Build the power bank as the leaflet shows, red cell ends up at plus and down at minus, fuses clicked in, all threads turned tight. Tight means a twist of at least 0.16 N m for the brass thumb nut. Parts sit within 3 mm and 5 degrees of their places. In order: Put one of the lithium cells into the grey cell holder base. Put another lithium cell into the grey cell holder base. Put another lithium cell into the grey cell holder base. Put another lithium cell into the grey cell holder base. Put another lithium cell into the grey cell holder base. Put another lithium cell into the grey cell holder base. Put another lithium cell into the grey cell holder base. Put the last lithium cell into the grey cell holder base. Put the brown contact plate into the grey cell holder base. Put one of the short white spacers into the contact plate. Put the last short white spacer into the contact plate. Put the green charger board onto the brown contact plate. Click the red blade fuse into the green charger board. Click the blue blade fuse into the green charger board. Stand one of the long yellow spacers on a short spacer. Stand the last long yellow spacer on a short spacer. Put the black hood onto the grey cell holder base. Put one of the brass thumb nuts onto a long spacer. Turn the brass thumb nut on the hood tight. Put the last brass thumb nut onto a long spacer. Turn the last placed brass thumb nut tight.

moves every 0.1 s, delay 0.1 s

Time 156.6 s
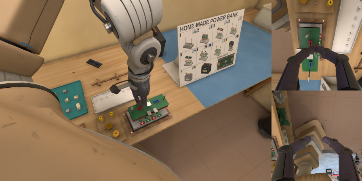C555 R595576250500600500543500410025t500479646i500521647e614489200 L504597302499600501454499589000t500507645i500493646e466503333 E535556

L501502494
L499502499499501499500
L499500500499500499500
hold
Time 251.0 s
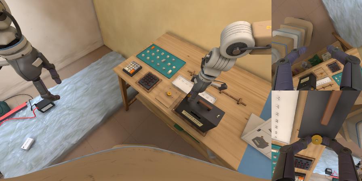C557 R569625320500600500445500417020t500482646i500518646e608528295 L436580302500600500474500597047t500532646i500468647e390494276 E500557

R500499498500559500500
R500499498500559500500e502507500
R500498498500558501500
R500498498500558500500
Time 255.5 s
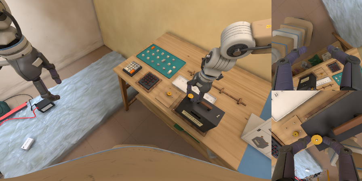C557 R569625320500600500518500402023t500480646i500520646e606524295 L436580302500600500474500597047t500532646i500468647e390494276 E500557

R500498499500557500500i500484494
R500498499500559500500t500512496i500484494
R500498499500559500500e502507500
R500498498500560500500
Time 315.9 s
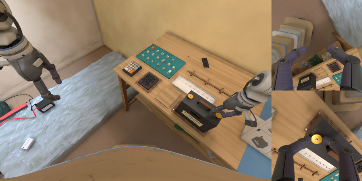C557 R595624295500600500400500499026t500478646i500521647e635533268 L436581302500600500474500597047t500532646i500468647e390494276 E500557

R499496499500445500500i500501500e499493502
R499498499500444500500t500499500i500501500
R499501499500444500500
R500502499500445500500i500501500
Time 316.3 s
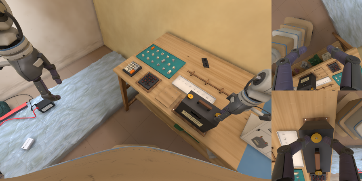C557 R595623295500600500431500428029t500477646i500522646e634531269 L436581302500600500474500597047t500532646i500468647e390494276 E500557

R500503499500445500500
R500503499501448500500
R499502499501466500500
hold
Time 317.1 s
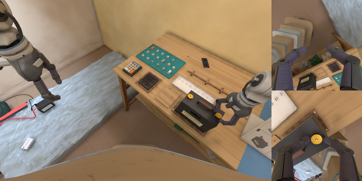C557 R595625295499600500513500401030t500476646i500523646e634533269 L436581302500600500474500597047t500532646i500468647e390494276 E500557

R500499499500505499500
R500499499500510500500t500505500
R499498499500515500500t500501500i500499500e499496502
R499499498500521500500t500509497i500487496
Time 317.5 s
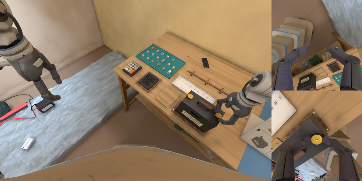C557 R595625295500600500502500400024t500480646i500520647e634533269 L436581302500600500474500597047t500532646i500468647e390494276 E500557

R499499499500525500500t500518493i500474489
R500499499500528500500t500524489i500467483
R500498499500528500500t500523489
R499498499500528500500t500524489i500467483
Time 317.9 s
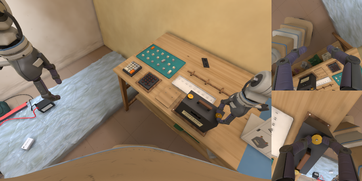C557 R595625295500600500466500406019t500482646i500518646e634532269 L436581302500600500474500597047t500532646i500468647e390494276 E500557

R499498499500529500500
R499498499501528500500
R499498499501526500500
R499498499500520500500
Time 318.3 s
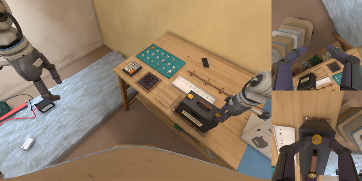C557 R595625295500600500432500427019t500482645i500518646e634533269 L436581302500600500474500597047t500532646i500468647e390494276 E500557

R499498499500514500500
R499498499500496500500
hold
hold
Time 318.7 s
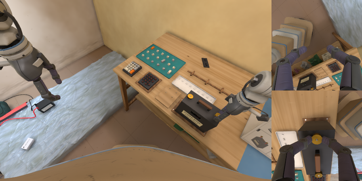C557 R595625295500600500426500433019t500482645i500517646e634534269 L436581302500600500474500597047t500532646i500468647e390494276 E500557

hold
hold
R499498499501506500500
R499498499501512500500
R499498499500515500500
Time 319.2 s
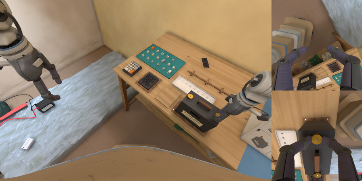C557 R595625295500600500424500434018t500482645i500517646e634534269 L436581302500600500474500597047t500532646i500468647e390494276 E500557

R499498499500516500500
R499498499500517500500
R499498499500517500500
R499498499500516500500
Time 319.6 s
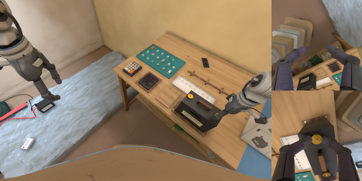C557 R595625295500600501412500453018t500482645i500517646e634534268 L436581302500600500474500597047t500532646i500468647e390494276 E500557

R499499499500516500500
R499499499500516500500
R499498499500515500500
R499498499500510500500
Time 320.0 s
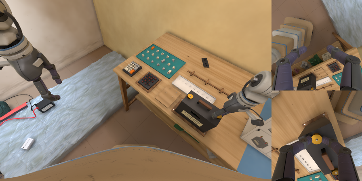C557 R595625296500600500403500474018t500482645i500517646e634534269 L436581302500600500474500597047t500532646i500468647e390494276 E500557

hold
hold
Rt500518493i500475489
R499496498t500506498i500491497
R499490498t500499500i500501500
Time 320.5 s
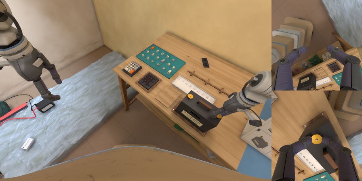C557 R595625296500600500402500482019t500482646i500517646e634535269 L436581302500600500474500597047t500532646i500468647e390494276 E500557

R500483499t500497500i500503500e500489499
R504472502t500496500i500504500e501481496
R510466507t500494500i500506500e502477493
R521468515e502479491
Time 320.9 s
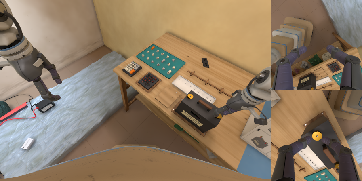C557 R595619296500600501402500482024t500479646i500520646e635531267 L436581302500600500474500597047t500532646i500468647e390494276 E500557

R530472522i500503500e501482492
R535476524e499486496
R534478523e498488499
R525484517
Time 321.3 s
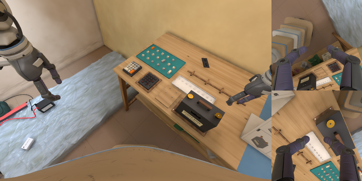C557 R607607304499600500402499482033t500475646i500524646e636523263 L436581302500600500474500597047t500532646i500468647e390494276 E500557

R516489511
R507494505
hold
hold
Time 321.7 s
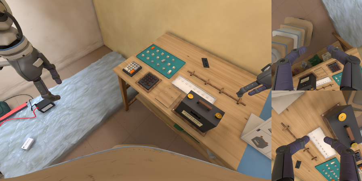C557 R615603310499600500402499482033t500475646i500524646e636521263 L436581302500600500474500597047t500532646i500468647e390494276 E500557

hold
hold
hold
hold
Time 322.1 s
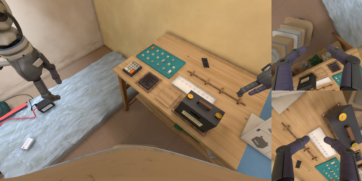C557 R615603310500600500402500482033t500475646i500524646e635521263 L436581302500600500474500597047t500532646i500468647e390494276 E500557

hold
hold
hold
hold
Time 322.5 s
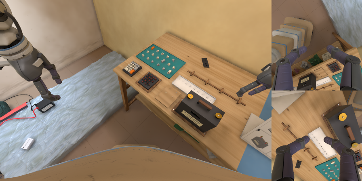C557 R615603310500600500402500482033t500475646i500524646e635521263 L436581302500600500474500597047t500532646i500468647e390494276 E500557

done
